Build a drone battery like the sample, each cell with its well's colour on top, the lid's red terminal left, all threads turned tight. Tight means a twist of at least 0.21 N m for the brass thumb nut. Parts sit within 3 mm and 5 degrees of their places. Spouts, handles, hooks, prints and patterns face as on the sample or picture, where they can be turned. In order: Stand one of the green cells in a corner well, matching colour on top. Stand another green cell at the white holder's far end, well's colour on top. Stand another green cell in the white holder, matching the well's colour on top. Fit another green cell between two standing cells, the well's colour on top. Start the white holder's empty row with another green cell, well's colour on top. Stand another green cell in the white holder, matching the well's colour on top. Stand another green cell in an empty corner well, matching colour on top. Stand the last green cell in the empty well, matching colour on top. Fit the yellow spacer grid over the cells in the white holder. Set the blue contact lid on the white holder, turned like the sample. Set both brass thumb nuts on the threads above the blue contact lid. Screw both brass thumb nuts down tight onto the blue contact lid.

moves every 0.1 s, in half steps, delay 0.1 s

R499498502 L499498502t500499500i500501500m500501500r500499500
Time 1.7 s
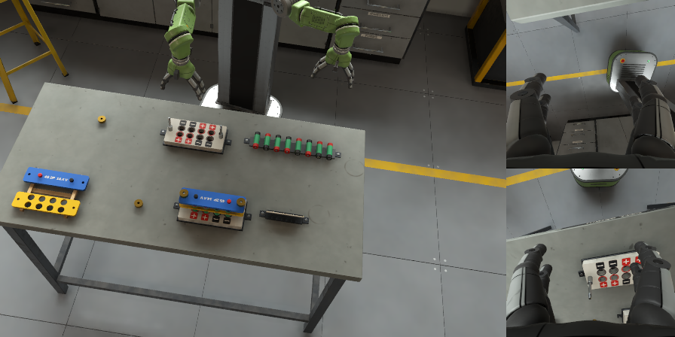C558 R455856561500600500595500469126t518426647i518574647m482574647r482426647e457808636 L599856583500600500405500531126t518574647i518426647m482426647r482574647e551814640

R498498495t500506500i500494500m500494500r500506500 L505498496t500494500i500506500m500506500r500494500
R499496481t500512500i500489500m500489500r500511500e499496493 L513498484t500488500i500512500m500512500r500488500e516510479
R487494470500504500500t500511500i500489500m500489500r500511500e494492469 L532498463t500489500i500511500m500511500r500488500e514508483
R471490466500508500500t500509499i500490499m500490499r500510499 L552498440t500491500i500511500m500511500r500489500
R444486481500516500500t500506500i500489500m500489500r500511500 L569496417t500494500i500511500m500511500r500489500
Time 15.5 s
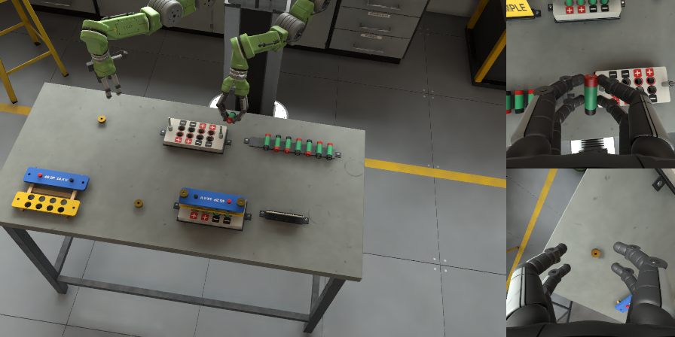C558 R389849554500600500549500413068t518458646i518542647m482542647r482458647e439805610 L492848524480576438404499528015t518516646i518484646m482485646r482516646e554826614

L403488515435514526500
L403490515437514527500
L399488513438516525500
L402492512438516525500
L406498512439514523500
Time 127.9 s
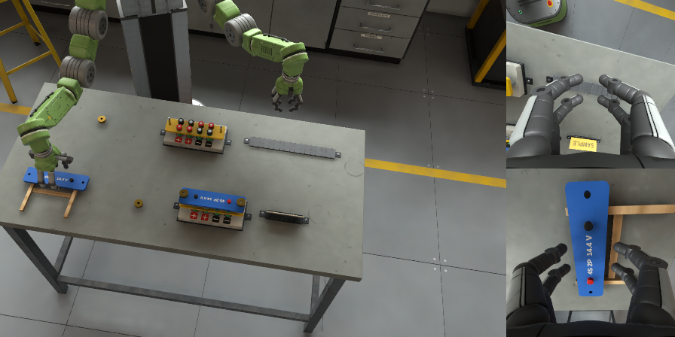C558 R352875474500600500486500401068t518458646i518542646m482542646r482458646e368825548 L550849540501600501600499506022t518519646i518481646m482481647r482519646e507814598

R502502505
R502506505
R501514507
R499518506497500501500
R499522506
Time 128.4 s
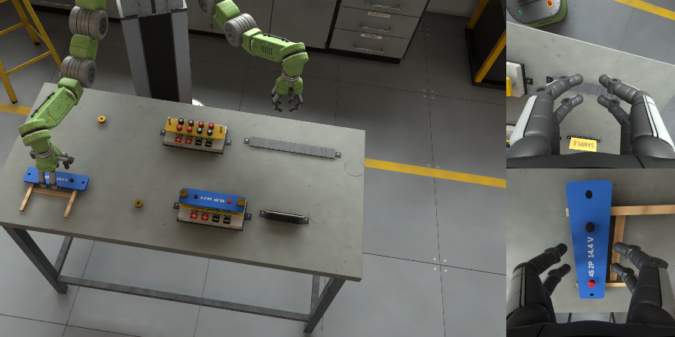C558 R352879475500600500486500401068t518458646i518542646m482542646r482458646e369826550 L550849539501600501600499506022t518519646i518481646m482481647r482519646e507814598

R500520504
R501516503
R501510503
R501504503500500500500
hold
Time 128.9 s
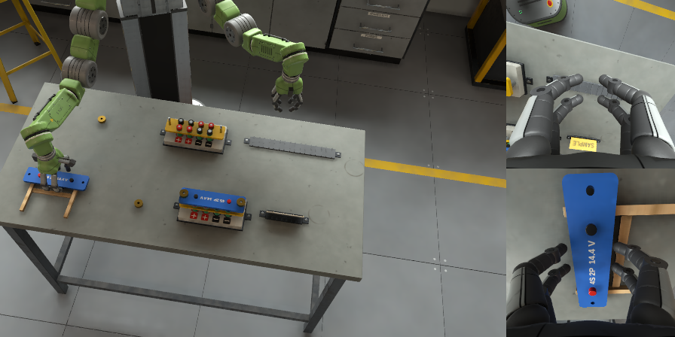C558 R352882475500600500486500401068t518458646i518542646m482542646r482458646e369827550 L550849539501600501600499506022t518519646i518481646m482481647r482519646e507814598

hold
R499496502
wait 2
Rt500505500i500495500m500495500r500505500
hold
Rt500505500i500495500m500495500r500505500
Rt500505500i500495500m500495500r500505500
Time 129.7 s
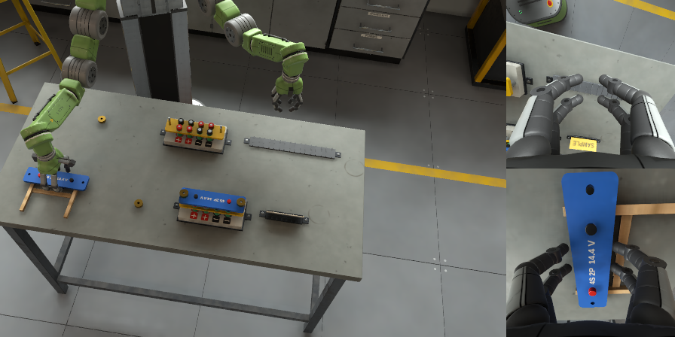C558 R352882475500600500486500401059t518463646i518538646m482538647r482462647e369827550 L550849540501600501600499506022t518519646i518481646m482481647r482519646e507814598

Rt500505500i500495500m500495500r500505500
Rt500501500i500495500m500495500r500505500
Rt500503499
Rt500510498i500486497m500486497r500514497
Rt500517496i500478494m500477494r500523494
Rt500517496i500476494m500475494r500525494
R501492503m500476494r500524494
R501480503
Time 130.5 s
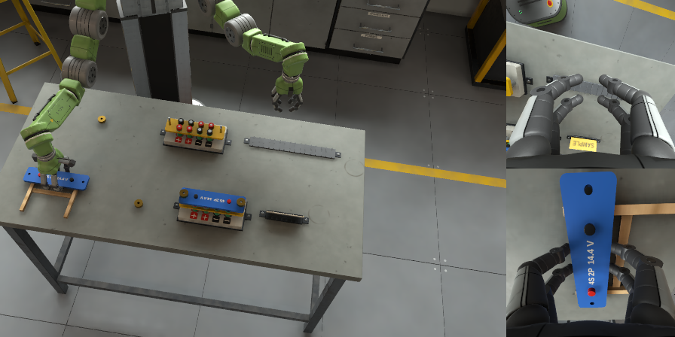C558 R352882475500600500486500401053t518466646i518534646m482534646r482466646e369827550 L550849539501600501600499506022t518519646i518481646m482481647r482519646e507814598

R501460503
R501438503
R503420504500498500500
R507408504500496500500
R522412510502484501500
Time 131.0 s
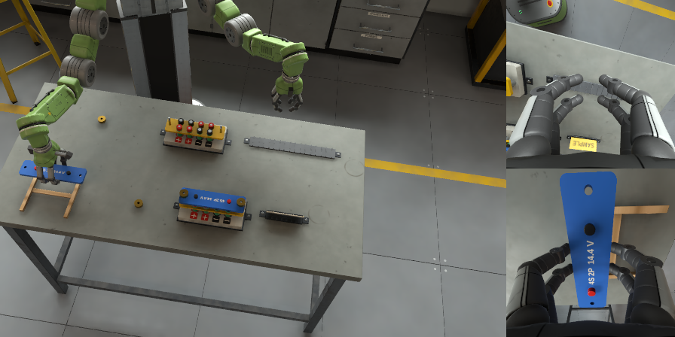C558 R352864475500600499488499401053t518466646i518534646m482534646r482466646e369824549 L550849540501600501600499506022t518519646i518481646m482481647r482519646e507814598

R543426517502466501500
R572452526500442500500
R601474536501420498500
R620488544503406499500
R629496549502398501500
